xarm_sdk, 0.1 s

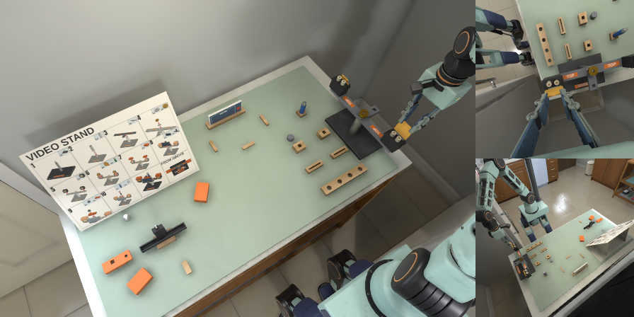R 349 -342 241, 0 2 -100, 100 -2 0, 29. Base. Camera 169 357 987, 40 -25 -88, -52 -85 0
arm.set_servo_cartesian([348.7, -342.1, 240.8, -179.9, -1.3, 88.9])
arm.set_gripper_position(177)
base.move(0.0, 0.0, 0.0)

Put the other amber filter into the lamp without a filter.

arm.set_servo_cartesian([348.9, -343.1, 239.3, -177.4, -1.4, 88.3])
arm.set_gripper_position(0)
base.move(-0.1, 0.0, 0.0)
